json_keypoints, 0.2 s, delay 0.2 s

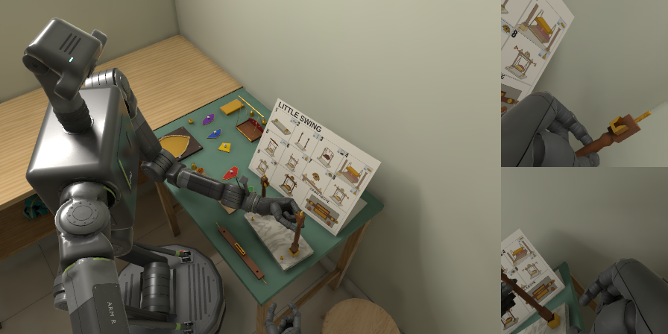R 422 -341 148, 11 94 -31, 99 -11 2, 15, tips 15 26 124, 15 68 125, 7 44 74, -10 40 66, -22 39 60. L 507 -130 182, 39 -92 0, -92 -39 2, 2, tips 16 -33 124, 16 -57 125, 6 -45 63, -10 -43 56, -22 -42 51. Base. Camera 297 -648 1110, 9 63 -77, 99 -13 0
{"right": {"points": [408.6, -454.6, 185.9, 404.6, -339.4, 148.2, 439.9, -343.5, 148.8], "thumb": [15.3, 25.6, 124.0], "index": [15.4, 68.2, 125.2], "middle": [6.7, 44.0, 73.8], "ring": [-9.9, 40.3, 65.6], "little": [-21.6, 38.9, 59.6]}, "left": {"points": [459.9, -20.0, 181.4, 496.5, -134.8, 181.9, 517.1, -126.1, 181.5], "thumb": [15.7, -33.4, 123.9], "index": [16.0, -56.6, 125.3], "middle": [6.5, -45.0, 62.7], "ring": [-10.0, -43.2, 55.6], "little": [-21.8, -41.9, 50.8]}, "base": [0.0, 0.0, 0.000]}

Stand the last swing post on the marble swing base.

{"right": {"points": [408.7, -454.7, 186.0, 404.7, -339.5, 148.2, 440.0, -343.5, 148.8], "thumb": [15.2, 25.8, 124.0], "index": [15.0, 68.4, 125.0], "middle": [6.7, 44.1, 74.0], "ring": [-10.0, 40.2, 65.4], "little": [-21.3, 39.0, 59.7]}, "left": {"points": [459.5, -19.7, 175.6, 497.2, -134.1, 176.6, 515.6, -126.3, 176.4], "thumb": [17.1, -48.4, 119.0], "index": [18.9, -42.5, 120.4], "middle": [6.4, -44.4, 62.8], "ring": [-10.3, -42.6, 55.8], "little": [-21.2, -41.1, 50.9]}, "base": [0.0, -0.1, 0.000]}
